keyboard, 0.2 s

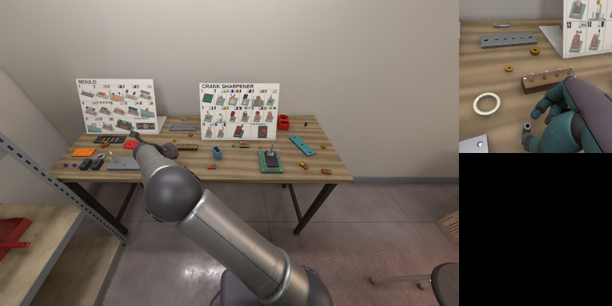R -308 596 576, -37 89 28, 61 0 79, 11, tips 14 28 124, 15 65 125, 7 44 74, -10 40 66, -21 39 59. Base. Head 0 45. Camera 1417, 0 71 71, 100 0 0

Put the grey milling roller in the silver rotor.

> f7
